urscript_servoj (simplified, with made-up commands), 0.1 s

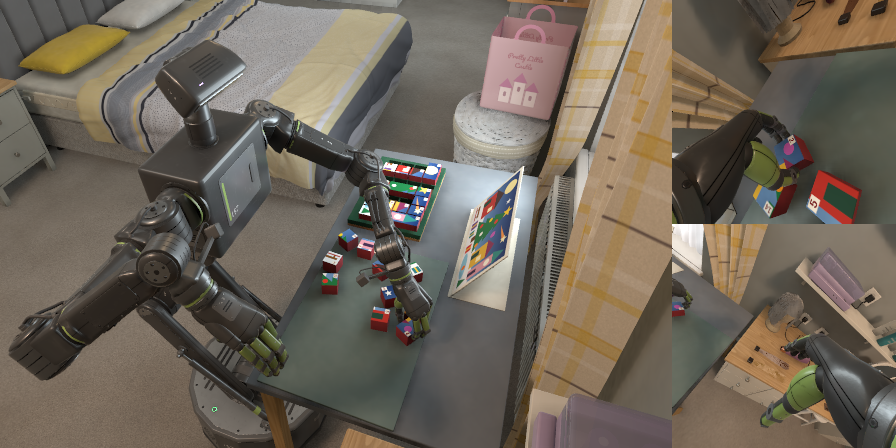R joints 99 94 -59 120 -87 92 -153, 352 -410 1176, 0 0 -100, 100 0 0, 96, tips 15 -12 123, 21 106 124, 4 106 125, -13 107 122, -28 104 102. L joints 61 18 -81 81 41 -54 38, 543 -20 813, 0 0 -100, -84 54 0, 46, tips 15 -16 124, 24 -77 125, 6 -77 125, -10 -40 66, -22 -39 59. Torso joints 434. Base. Camera 691 -802 1909, -29 67 -68, 93 36 -4
right: servoj([1.7257, 1.6367, -1.0277, 2.0972, -1.5243, 1.5987, -2.6759])
right: rq_move(0)
right: set_thumb([0.015, -0.012, 0.123])
right: set_index([0.021, 0.106, 0.124])
right: set_middle([0.004, 0.106, 0.125])
right: set_ring([-0.013, 0.107, 0.122])
right: set_little([-0.028, 0.104, 0.102])
left: servoj([1.0610, 0.3148, -1.4200, 1.4121, 0.7189, -0.9357, 0.6569])
left: rq_move(133)
left: set_thumb([0.015, -0.016, 0.124])
left: set_index([0.024, -0.077, 0.125])
left: set_middle([0.006, -0.077, 0.125])
left: set_ring([-0.010, -0.040, 0.066])
left: set_little([-0.022, -0.039, 0.059])
set_torso([0.434])
set_base([0.000, 0.000, 0.0000])

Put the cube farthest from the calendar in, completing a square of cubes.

left: servoj([1.0592, 0.3146, -1.4205, 1.4109, 0.7160, -0.9334, 0.6578])
left: rq_move(152)
left: set_thumb([0.015, -0.018, 0.124])
left: set_index([0.024, -0.073, 0.125])
left: set_middle([0.006, -0.073, 0.125])
set_base([0.000, 0.000, 0.0003])
